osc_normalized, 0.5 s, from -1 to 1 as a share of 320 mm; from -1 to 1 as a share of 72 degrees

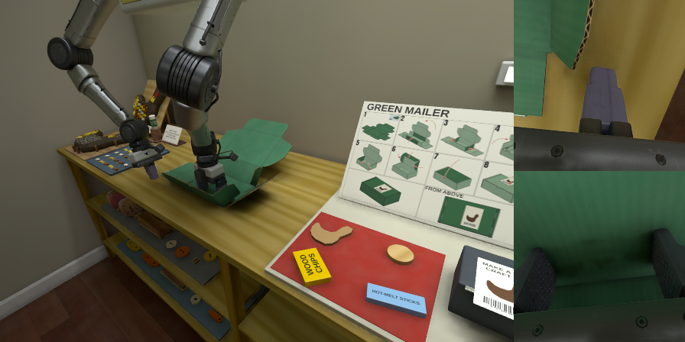R -18 -6 15, 0 0 -100, -12 -99 0, 90. L -75 233 42, -3 -28 -96, -99 12 0, 0. Base. Camera -560 -604 478, 72 53 -45, 56 -82 -7

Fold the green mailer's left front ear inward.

[0.000, 0.000, 0.000, 0.000, 0.000, 0.000, -0.91, 0.140, -0.133, 0.014, -0.099, 0.011, 0.002, 1.00, 0.000, 0.000, 0.000]
